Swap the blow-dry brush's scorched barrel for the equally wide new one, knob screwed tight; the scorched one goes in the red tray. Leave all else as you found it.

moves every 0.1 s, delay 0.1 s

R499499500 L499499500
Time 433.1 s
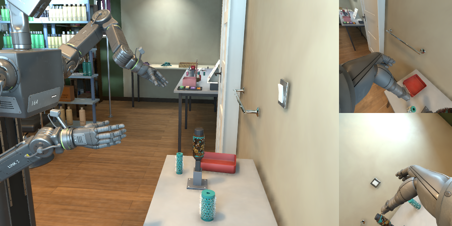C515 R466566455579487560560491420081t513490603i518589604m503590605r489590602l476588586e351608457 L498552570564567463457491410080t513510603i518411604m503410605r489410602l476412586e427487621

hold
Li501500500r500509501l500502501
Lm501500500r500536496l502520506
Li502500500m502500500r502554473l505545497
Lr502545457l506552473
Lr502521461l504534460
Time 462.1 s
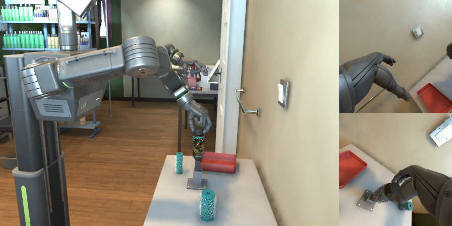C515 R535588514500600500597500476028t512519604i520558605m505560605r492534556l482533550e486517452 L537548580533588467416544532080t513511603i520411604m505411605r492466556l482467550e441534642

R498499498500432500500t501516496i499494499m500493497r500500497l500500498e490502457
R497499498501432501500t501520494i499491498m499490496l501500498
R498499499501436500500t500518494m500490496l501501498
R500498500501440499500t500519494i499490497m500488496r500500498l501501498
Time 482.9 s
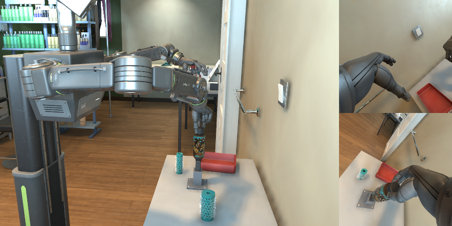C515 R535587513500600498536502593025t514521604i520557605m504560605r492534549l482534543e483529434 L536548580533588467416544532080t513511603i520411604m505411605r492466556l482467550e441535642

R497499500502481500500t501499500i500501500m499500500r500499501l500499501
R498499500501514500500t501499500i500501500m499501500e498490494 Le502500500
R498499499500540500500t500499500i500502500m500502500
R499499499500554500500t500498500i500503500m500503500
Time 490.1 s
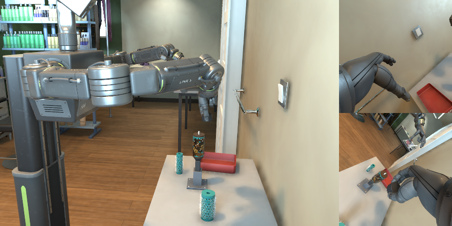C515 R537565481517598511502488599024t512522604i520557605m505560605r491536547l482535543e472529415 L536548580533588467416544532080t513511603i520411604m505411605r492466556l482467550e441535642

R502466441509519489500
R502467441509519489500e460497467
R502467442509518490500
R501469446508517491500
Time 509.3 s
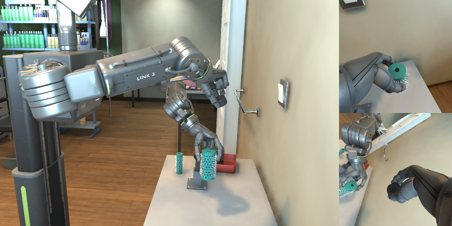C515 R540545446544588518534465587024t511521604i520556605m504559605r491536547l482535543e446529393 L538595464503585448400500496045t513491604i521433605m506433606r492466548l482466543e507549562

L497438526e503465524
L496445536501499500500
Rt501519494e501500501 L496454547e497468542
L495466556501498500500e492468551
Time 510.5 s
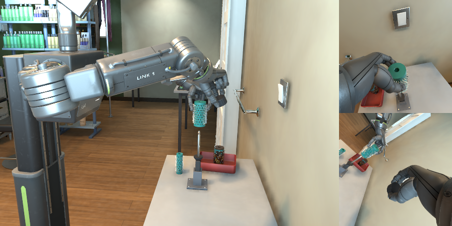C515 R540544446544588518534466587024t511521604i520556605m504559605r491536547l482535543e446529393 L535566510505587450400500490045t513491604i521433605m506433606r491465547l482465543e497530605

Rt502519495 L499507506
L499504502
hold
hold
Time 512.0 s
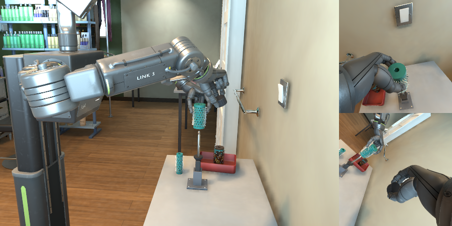C515 R540545446544588518534466587024t512521605i520556605m504559605r491536547l482535543e446529394 L535569513505587451401500490045t513491604i521433605m506433606r491465547l482465543e496532607

hold
L499500501
L499502501
L499505501
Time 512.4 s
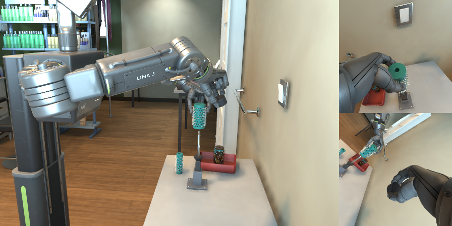C515 R540545446544588518534466587024t512521605i520556605m504559605r491536547l482535543e446529394 L535569513505587451401500490045t513491604i520433605m506434605r491464547l482465543e496532607

L499506501501500500500
L499506501
L499506501e501501499
L499507501e501501498
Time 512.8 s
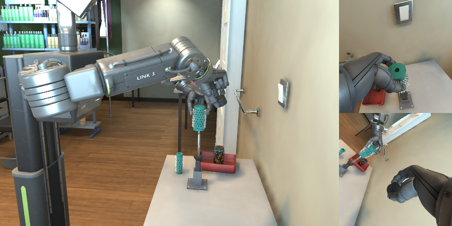C515 R540545446544588518534466587024t512521605i520556605m504559605r491536547l482535543e446529394 L535571513505587452401500490045t513491604i520433605m506434605r491464547l482465543e496533607

L499507500e501502499
Rt501519494i499493498m500489496 L499507500e501504499
L499505501e500502500
L499503501
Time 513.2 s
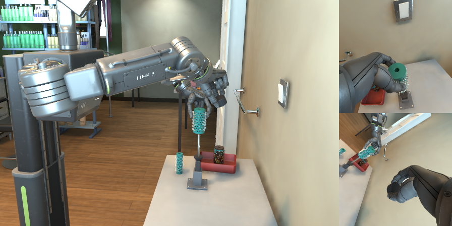C515 R540545446544588518534466587024t512521604i520556605m504559605r491536547l482535543e446528393 L535574513505587452401500490045t513491604i520433605m506434605r491464547l482465543e496533607

hold
hold
hold
L499507500
L499516500
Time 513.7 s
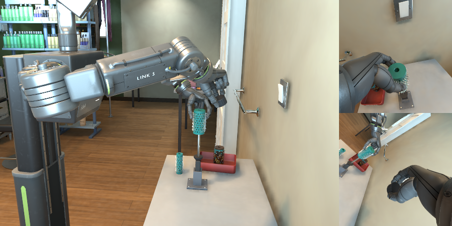C515 R540544446544588518534466587024t512521604i520556605m504559605r491536547l482535543e446529394 L535574513505588452401500490045t513491604i520433605m506434605r491464547l482465543e496533607

L499526501
L499532501
L499536501
L499536501
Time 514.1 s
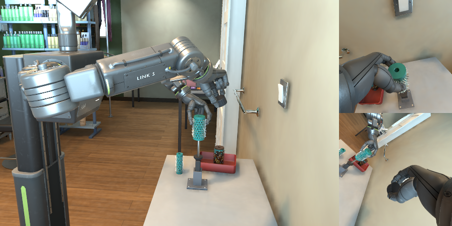C515 R540545446544588518534466587024t512521604i520556605m504559605r491536547l482535543e447529394 L535580513505587452401500490045t513491604i520433605m506434605r491464547l482465543e496537607

L499533501e500515498
L498529501e500513497
L498523501e500511497
L499517501e500509498
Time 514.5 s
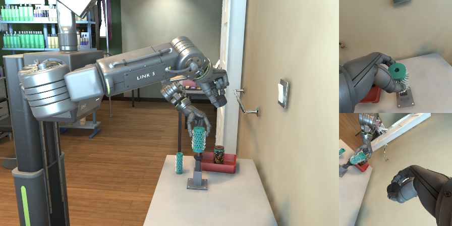C515 R540544446544588518534466587024t512521604i520556605m504559605r491536547l482535543e446529393 L535592513505587452401500490045t513491604i520433605m506434605r491464547l482465543e496543606

L499510501t501469493m499516495e500506499
Le501501498
hold
hold
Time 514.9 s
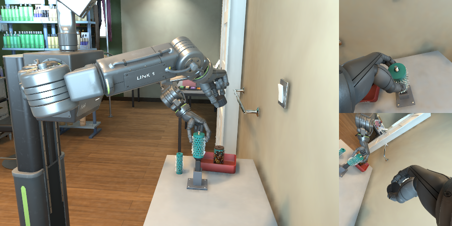C515 R540545446544588518534466587024t512521604i520556605m504559605r491536547l482535543e446529393 L535598513505587452401500490045t513491604i520434605m506434605r491464547l482465543e496546606

hold
L499500500500501500500t501476496i499512498m500512497
L499500500500502499500t500492499i500504499m500504499
Lt500501500i500499500m500499500
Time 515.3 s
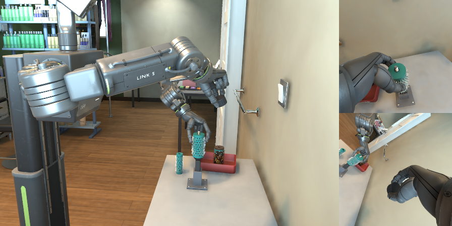C515 R540545446544588518534466587024t512521604i520556605m504559605r491536547l482535543e446529393 L535598513505587452400500490045t513492605i520433605m506434605r491464547l482465543e496545606

L499500501t500501500i500499500m500499500
Lt500501500i499498500m500498500
Lt500501500i499498500m500498500
Lt500505500i500494500m500494500r500501501l500501501
Lt500507500i500490500m500491500r500502503
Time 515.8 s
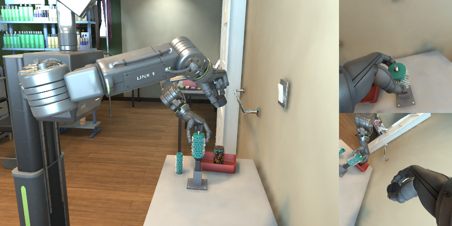C515 R540545446544588518534466587024t512521604i520556605m504559605r491536547l482535543e446529393 L535598513505587452400501491050t513494604i520431605m506431605r491464547l482465543e496545606

Lt500505500i500493500r500501505l500502504
Lt500502500l500501503
Lr500500502
R498503508499498501500 L499493504t500499500r500500502l501500504
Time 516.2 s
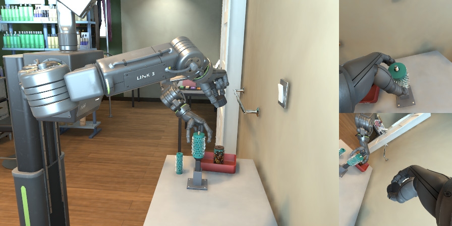C515 R540544446544588518534466587024t512521604i520556605m504559605r491536547l482535543e446529393 L535598513505587452400501491065t513500604i520422605m506422605r492466551l482467546e496545606

R498507518497495503500 L498484509
R497514533495491505500 L497473515r500500502
R496519546493487507500 L497466520r500500502
R495524556492484509500e534498523 L497461523
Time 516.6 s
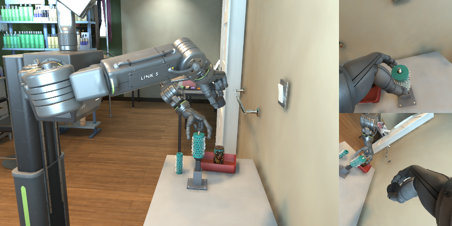C515 R540546449541589517532468589024t512521604i520556605m504559605r491536547l482535543e449529395 L535595515505587452400501491064t513499604i520422605m506422605r492466553l482467549e494543608

R495526561492483510500e539497529 L497458524
R495527562492483510500e541498534 L497455526501500498500
R495528562491482510500e543500540 L498453528501500496500
R494528562491482510500e542503544 L500450530502499495500
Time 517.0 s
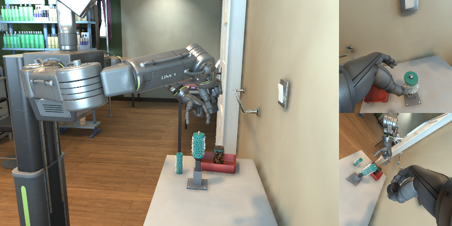C515 R538556470527595515516480597024t512521604i520556605m504559605r491536547l482535543e462528404 L534580524506588452400502491064t513499604i519422605m506422605r492466555l482467550e489536616

R494528563491482510500e540502549 L501448532503499494500
R494528563491483509500 L501446533504499493500
R495528562491483509500 L501445534504499492500e475484519
R495526558492484509500 L500445534504499492500e475483517
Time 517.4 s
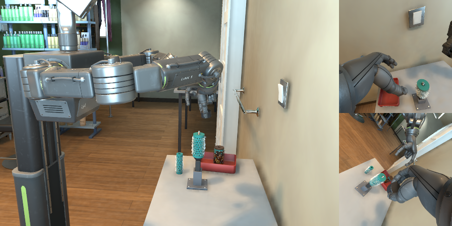C515 R537566491513599509497491600024t512521604i520556605m504559605r491536547l482535543e475528419 L535563534513588455401509490064t513499604i519422605m506422605r492466555l482467550e481530624

R495526552493485508500 L500445533503499492500e477487514
R495525539495489506500 L500447532503499493500e479490512
R496524526497492504500 L501450529503499493500
R497522513 L501459523503499494500
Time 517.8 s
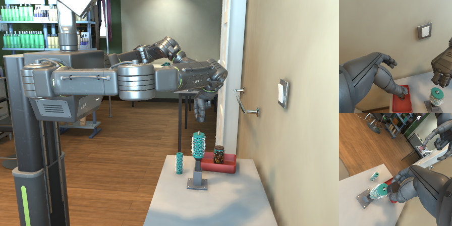C515 R535575509501600501480499598024t512521604i520556605m504559605r491536547l482535543e485531439 L536545546521588458402518489064t513499604i519422605m506422605r492466555l482467550e472526630

R498520505 L500469517503499496500
R499515500 L499481509
R499509499
L499497501
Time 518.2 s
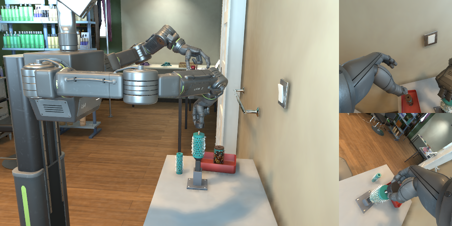C515 R535581513500600500476500597024t512521604i520556605m504559605r491536547l482535543e486535443 L537534553526588461403524489064t513499604i519422605m506422605r492466555l482467550e469524632

hold
hold
hold
hold
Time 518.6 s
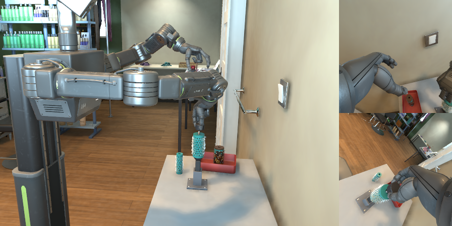C515 R535583513500600500476500597024t512521604i520556605m504559605r491536547l482535543e486536443 L537533554526588462404524489064t513499604i519422605m506422605r492466555l482467550e469524632

hold
hold
L498499498
Rt502519494i499492498m501490497
L498499497
L498499498
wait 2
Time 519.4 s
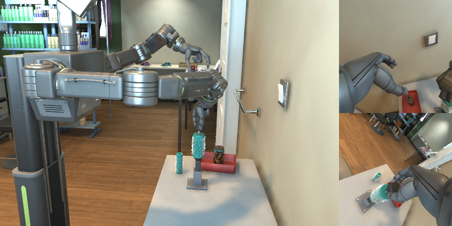C515 R535583513500600500476500597024t513521604i520556605m506560605r491536547l482535543e486536443 L537533553526588462404524489064t513499604i519422605m506422605r492466555l482467550e469524632

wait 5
R498500499
R497502498
R497503498
R497504498
R498504499
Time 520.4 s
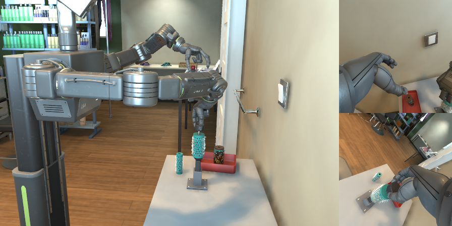C515 R535584512500600500476500597024t513521604i520556605m506560605r491536547l482535543e486536443 L537533553526588462404524489064t513499604i519422605m506422605r492466555l482467550e469524632

R498504499
R499505499
R499506499
R499506499
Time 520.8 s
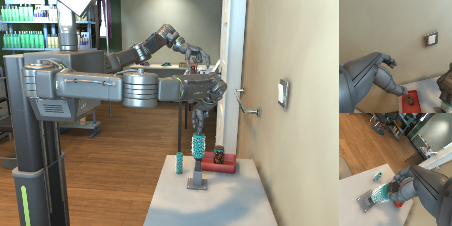C515 R534585512500600500476500597024t513521604i520556605m506560605r491536547l482535543e486537443 L537533553526588462404524489064t513499604i519422605m506422605r492466555l482467550e469524632

hold
hold
R498500499499516500500
R498500500499533500500e494486475
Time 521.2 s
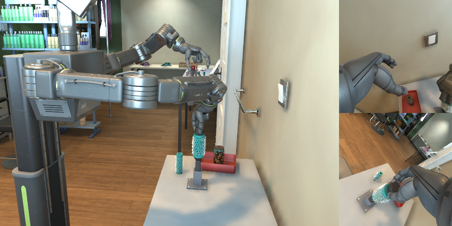C515 R535587512500600500477500597024t513521604i520556605m506560605r491536547l482535543e486538443 L537532553526588462404524489064t513499604i519422605m506422605r492466555l482467550e469524632

R498500500500546500500
R497500500501550499500
R497500501501551499500e492457488
R497500501501551500500
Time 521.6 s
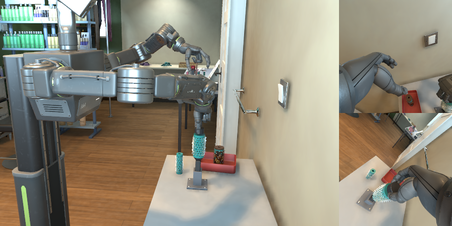C515 R534587513500600499520501598024t512521604i520556605m506560605r491536547l482535543e484532435 L537532553526588462404524489064t513499604i519422605m506422605r492466555l482467550e469524632

R497500501501551500500t503519494i498492497m499489496
R497500501501551501500e499468517
R498500501501551500500e502488515
R500500501501552500500
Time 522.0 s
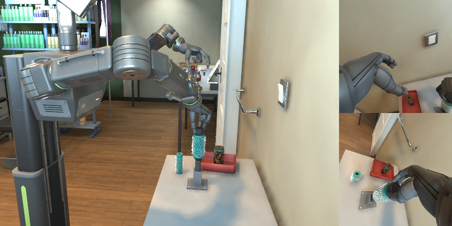C515 R534587513500600499566501575024t512521604i520556605m505560605r491536547l482535543e482515437 L537533554526588462404524489064t513499604i519422605m506422605r492466555l482467550e469524632

R501500500500552499500 L499499498500500499500
R501499501500552499500
R500500501500552499500e508499538
R500500501500550500500t502514497i499494499m500492498e506496542
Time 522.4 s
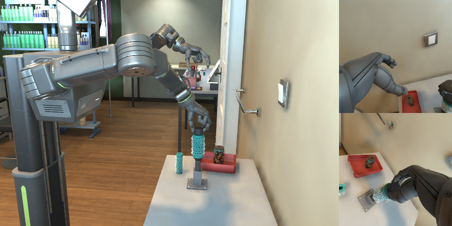C515 R534587513500600500598500519024t513521604i519556604m505559605r491536547l482535543e484515444 L537532553527588462404525489064t513499604i519422605m506422605r492466555l482467550e469524632

R499500500499535500500t501505499i500498499m500497499 L498499499
R499500500499514500500t500499500i500501500m500501500
R498500499500482500500t500499500i500501500m500501500
R498500497500456501500t500498500i500502500m500502500e495501466
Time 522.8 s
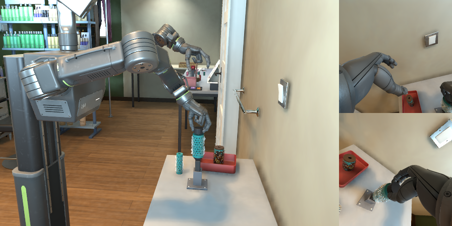C515 R535587514500600500597500477025t513521604i520557604m505560605r491536547l482535543e485513454 L537533554527588461404525489064t513499604i519422605m506422605r492466555l482467550e469524632

R497499496500438501500t500498500i500502500m500502500
R497499496500432500500t500498500i500502500m500502500e491504458
R498499497501434500500t500498500
R500498498501438499500
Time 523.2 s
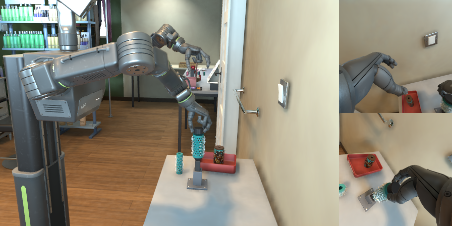C515 R534588513499600499594502534031t513518604i520560604m505563605r491536547l482535543e483514442 L537532553527588461404525489064t513499604i519422605m506422605r492466555l482467550e469524632

R502498499502440499500m500499500e501544477
R502498499502439499500
R501499498502436500500t500499500i500501500r500500502l501498502
R500499498502433501500r500500503
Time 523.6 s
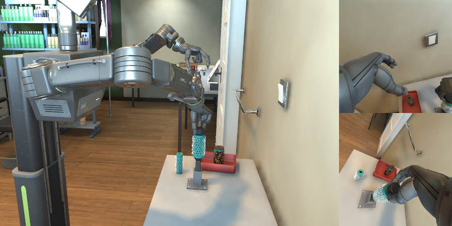C515 R535587513500600498548502587032t513517604i520560604m505563605r491536547l482535543e483525434 L537532554527588461404525489064t513499604i519422605m506422605r492466555l482467550e469524632

R498499500503439501500t500505500i500498501m500496500r500498508l501499507e512534537
R497498501503460500500l500500506
R497498501502490499500t500505500i500497500m500496500r500498505
R498499499500526499500t500503500i500499500m500499500e496487481
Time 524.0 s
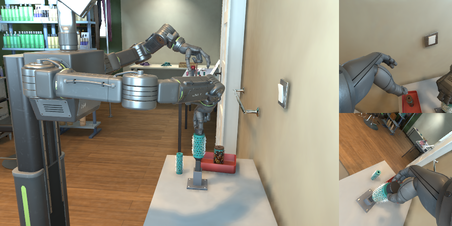C515 R535587513499600500483500598029t513518605i520560605m505560605r491534554l482533549e486538442 L537533553527588461404525489064t513499604i519422605m506422605r492466555l482467550e468524632

R499500498499550499500t500511498i500496499m500496499r500500499l500500499
R499499499500562500500t501519494i499493498m500493497r500500497l501500498
R498498501501563500500t502521493i499491497m500490496e491440494
R498498501502559500500t503521494i499490498m500488496r500500498l501500498e494440510
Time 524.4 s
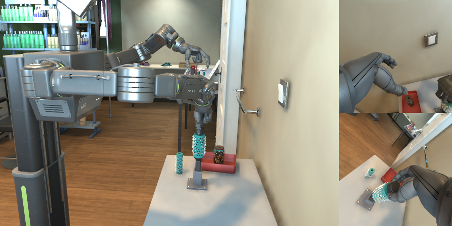C515 R535588513500600498525502597026t512521604i520558605m505560605r491534554l482533549e484531435 L537532553527588462404525489064t513499604i519422605m506422605r492466555l482467550e469524632

R497499500501556500500t503520494r500500498l501500498e497459514
R497499500501556500500r500500498e501486513
R499498499501562499500r500500498l500500498
R501498499501568498500
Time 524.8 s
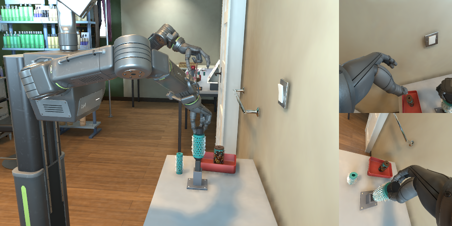C515 R534588513499600499579502561024t512521604i520557605m505560605r492534552l483533547e482515438 L537532554527588461404525489064t513499604i519422605m506422605r492466555l482467550e469524632

R501498500500571498500r500500498l500500498e510497547
R500498501500563498500t502512497i499494499m500493498l500500499e508495549
R499498501500541499500t500502500i500499500m500499500r500500501l500500501
R499498499500510499500t500499500i500501500m500501500
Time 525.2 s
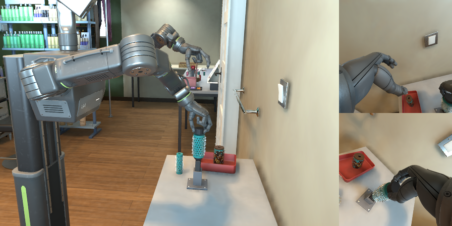C515 R535588513499600500599501489025t512521604i521557605m506560605r492534550l482533545e485515450 L537532553527588462404525489064t513499604i519422605m506422605r492466555l482467550e469524632

R498499498500476500500t500499500i500502500m500502500
R498499497500450500500t501499500i500502500m500502500e494501464
R497499498500435501500t500498500i500503500m500502500
R497499498500431500500t500497500i500503500m500503500
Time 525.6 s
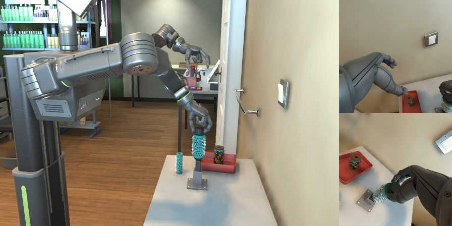C515 R535588514500600500600500490029t512519605i521559605m506562605r492534551l482533546e485514448 L537533554527588461404525489064t513499604i519422605m506422605r492466555l482467550e469524632

R498499499500434500500
R500498499501438499500t500498500m500500499r500500501l501500501
R501498500502441499500i499501500m500498500r500500502l500500501
R501498499502441500500r500501503l500500501
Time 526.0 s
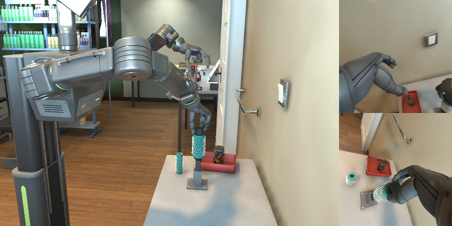C515 R534588513499600498578502562034t512516605i521562606m506565605r492534551l482533546e482518437 L537532553527588461404525489064t513499604i519422605m506422605r492466555l482467550e469524632

R499499499502439500500l500500501
R498499498502434500500r500500502l500500501
R497499499503441500500t500506500i500494500m500495500r500500502l500500503
hold
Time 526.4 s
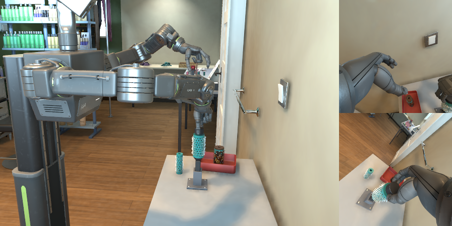C515 R535587513500600498511502599035t512516605i520563605m506563605r492534554l482533548e484534437 L537532553527588462404525489064t513499604i519422605m506422605r492466555l482467550e469524632

Ri500494500m500495500
Rt500505499i500499499m500498499l501500500
Rt501513497i499495499m500495498r500500498l501500498
Rt501521494i499492498m499492497
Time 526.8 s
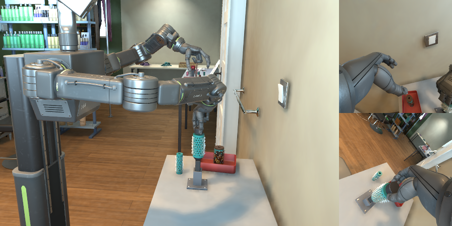C515 R535587513500600500479500598029t513518605i520558606m506559606r492534556l482533550e486539443 L537533554527588461404525489064t513499604i519422605m506422605r492466555l482467550e469524632

Rt501521493i499490497m499491496r500500497l500500498
R499499500t501522493i499488496m500489496l500500498
Rt501521494i499488497r500500498
R499499499500507500500r500500498l501500498
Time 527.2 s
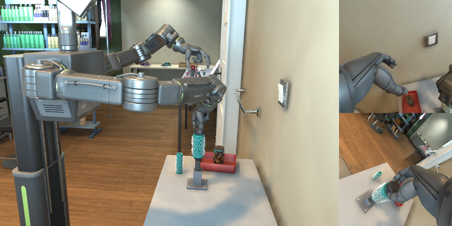C515 R535587513500600500479500598026t513520604i520558605m505559605r492534553l482533548e486539443 L537533553527588461404525489064t513499604i519422605m506422605r492466555l482467550e469524632

R499499499499528500500r500500498e495489481
R499499499499548500500e491474470 Le500497499
R498499499500560499500t503522494r500500498l500500498
R497499500501561499500
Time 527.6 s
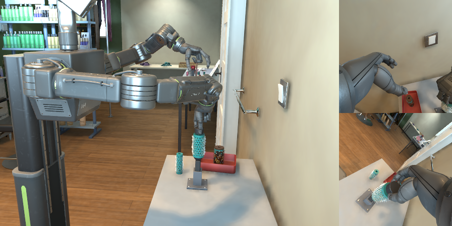C515 R535587513500600498504502600026t511520604i521557605m506559605r492534551l483533546e485536438 L537533553527588461404525489064t513499604i519422605m506422605r492466555l482467550e468523632

R497499500502559499500
R497500501502557500500t505522493r500501498l500501499e497460510
R498499501502557500500
R499499500501562500500
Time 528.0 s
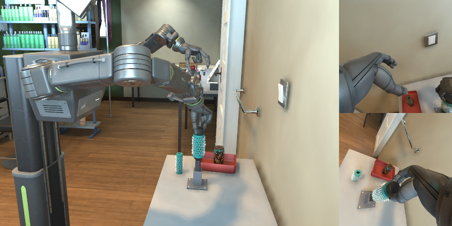C515 R535587513500600499567501574026t511520605i521557605m506559605r492534549l482533544e482519435 L537532553527588461404525489064t513499604i519422605m506422605r492466555l482467550e468523632

R500499500500567499500
R501499500500571499500t505522493r499501499l500501499e510496547
R500499500500565499500t503515496i498493498m499493498r500501499e508494550
R499499500499544499500t501503500i500498500m500498500r501500500l500499500
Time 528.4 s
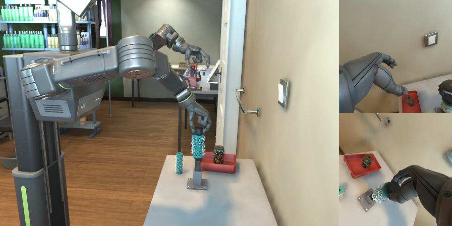C515 R535588513499600500598501520026t512520604i521557605m506559605r492535548l482534544e484516445 L537533553527588462404525489064t513499604i519422605m506422605r492466555l482467550e468523632

R498499500499514499500t500499500i500501500m500501500r500499501l500499501
R498499499499479500500t500499500i500501500m500501500
R498500498500452500500t501499500i500502500m500502500e494500465
R497500498500436501500t500498500i500502500m500502500
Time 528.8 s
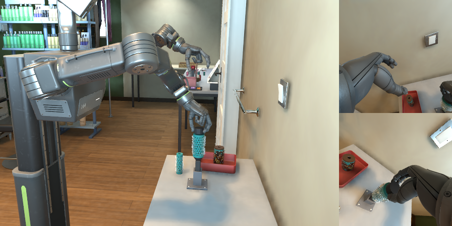C515 R535587514500600500598500482029t511518605i521559606m506560605r492534548l482534544e485514452 L537533554527588461404525489064t513499604i519422605m506422605r492466555l482467550e468523632

R497500498500431500500t500497500i500504500m501504500
R497499499501434500500i500503500m500503500
R500498499501438499500m500501500r500500501l501500501
R501497499502441499500m500499500r500500503l500500501
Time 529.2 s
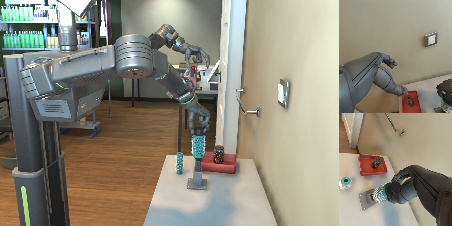C515 R534588513499600498584502554035t511515605i521563606m506564605r492534548l482534544e483516439 L537532553527588461404525489064t513499604i519422605m506422605r492466555l482467550e468523632

R501498499502441500500t501500500m500499500
R500499499502439501500i499500500r500499503l501498503
R498499498502435501500t501501500r500499503l501498503
R497499499502440500500t501505500i499494500m499495500r500500504l500499505
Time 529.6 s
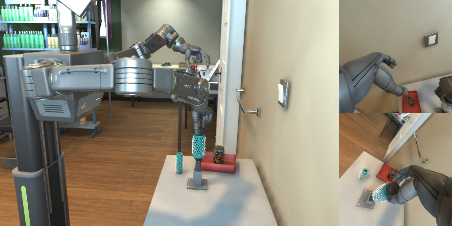C515 R535587513500600498531502595036t512515605i521563606m506563605r492534551l482533545e484530435 L537532553527588461404525489064t513499604i519422605m506422605r492466555l482467550e468523632

R497499500502460500500t500506500
R498499500501490499500i500494500m500495500l500501502
R498499499500525499500t500502499i500498499m500499499e495488481
R499500499499550499500t501510497i500495498m500496498r500500499l500501499
